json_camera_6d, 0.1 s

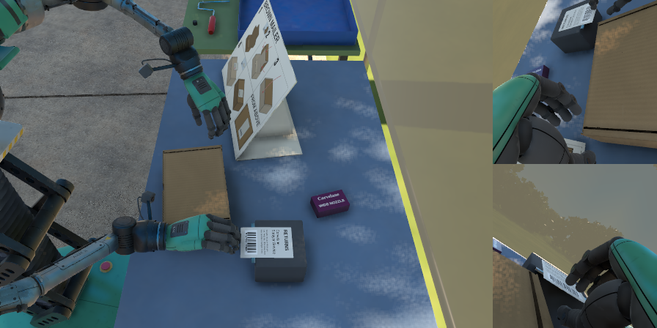R -37 167 906, 77 41 49, 64 -50 -58, 24, tips 15 27 125, 21 67 125, 4 67 125, -12 67 122, -28 69 109. L -103 -94 1051, 3 66 75, -64 -57 52, 44, tips 15 -17 125, 21 -76 126, 4 -76 125, -12 -77 122, -28 -79 109. Base. Camera 876, 0 -65 -76
{"right": {"position": [-0.037, 0.167, 0.906], "rotation": [-0.006, -0.758, 0.652, 0.640, -0.504, -0.580], "gripper": 0.024, "thumb": [0.015, 0.027, 0.125], "index": [0.021, 0.067, 0.125], "middle": [0.004, 0.067, 0.125], "ring": [-0.012, 0.067, 0.122], "little": [-0.028, 0.069, 0.109]}, "left": {"position": [-0.103, -0.094, 1.051], "rotation": [-0.770, 0.491, -0.408, -0.638, -0.566, 0.522], "gripper": 0.044, "thumb": [0.015, -0.017, 0.125], "index": [0.021, -0.076, 0.126], "middle": [0.004, -0.076, 0.125], "ring": [-0.012, -0.077, 0.122], "little": [-0.028, -0.079, 0.109]}, "base": [0.000, 0.000, 0.000]}

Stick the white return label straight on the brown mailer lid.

{"right": {"position": [-0.033, 0.167, 0.906], "rotation": [-0.006, -0.759, 0.651, 0.640, -0.503, -0.580], "gripper": 0.025, "thumb": [0.015, 0.027, 0.125], "index": [0.021, 0.067, 0.125], "middle": [0.004, 0.067, 0.125], "ring": [-0.012, 0.066, 0.122], "little": [-0.028, 0.069, 0.109]}, "left": {"position": [-0.103, -0.094, 1.051], "rotation": [-0.769, 0.491, -0.409, -0.639, -0.565, 0.522], "gripper": 0.044, "thumb": [0.015, -0.017, 0.125], "index": [0.021, -0.075, 0.126], "middle": [0.004, -0.077, 0.125], "ring": [-0.012, -0.077, 0.122], "little": [-0.027, -0.079, 0.109]}, "base": [0.000, 0.000, 0.000]}
